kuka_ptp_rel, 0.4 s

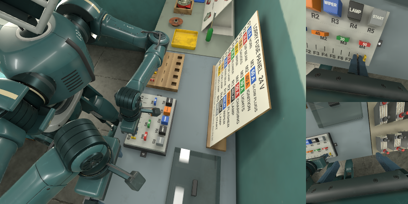R joints 107 73 -77 119 -71 112 -129, 342 -318 251, 0 0 -100, 0 -100 0, 110. L joints 78 -1 -86 99 -102 96 -82, 324 -96 59, 0 0 -100, -2 -100 0, 4. Torso joints 368. Base. Camera 473 -401 726, -13 55 -82, 98 21 -2

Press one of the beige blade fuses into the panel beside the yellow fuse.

R: PTP_REL {A1 -0.10, A2 -0.03, A3 -0.07, A4 -0.21, A5 -0.12, A6 -0.04, A7 -0.21}
L: PTP_REL {A1 -1.14, A2 0.10, A3 -1.41, A4 -0.55, A5 -1.31, A6 -1.29, A7 -0.45}
L: GRIP(0.0)
